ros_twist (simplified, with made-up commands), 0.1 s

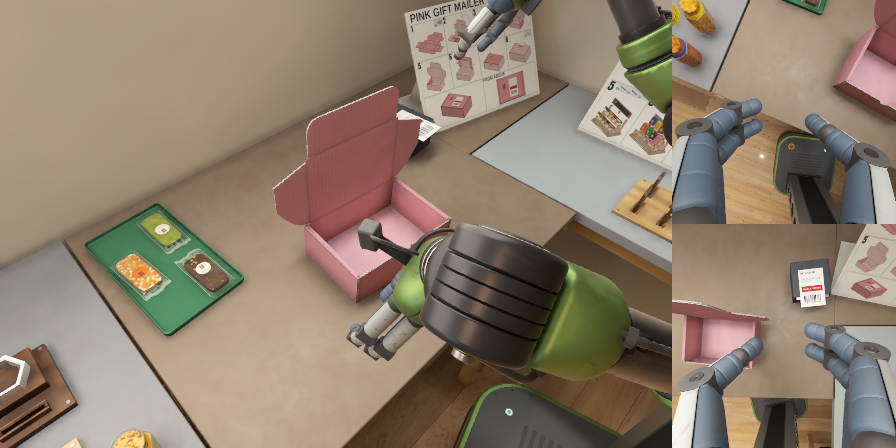R 506 -229 346, 41 -8 -91, -17 -98 0, 42, tips 0 -30 145, 12 29 146, -12 29 146. L 408 277 251, 44 1 -90, 6 -100 2, 43, tips 0 30 145, 12 -30 146, -12 -29 146. Base. Camera 302 547 692, 36 -59 -72, -85 -53 1

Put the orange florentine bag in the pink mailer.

right_twist: {linear: {x: -0.004, y: -0.011, z: 0.003}, angular: {x: 0.00, y: 0.00, z: 0.00}}
right_gripper: {position: 0.043}
right_thumb: {thumb_x: 0.000, thumb_y: 0.000, thumb_z: 0.000}
right_index: {index_x: 0.000, index_y: 0.000, index_z: 0.000}
right_middle: {middle_x: 0.000, middle_y: 0.000, middle_z: 0.000}
left_twist: {linear: {x: -0.006, y: -0.004, z: 0.002}, angular: {x: 0.00, y: 0.00, z: 0.00}}
left_gripper: {position: 0.043}
left_thumb: {thumb_x: 0.000, thumb_y: 0.000, thumb_z: 0.000}
left_index: {index_x: 0.000, index_y: 0.000, index_z: 0.000}
left_middle: {middle_x: 0.000, middle_y: 0.000, middle_z: 0.000}
cmd_vel: {linear: {x: 0.019, y: 0.020}, angular: {z: -0.05}}
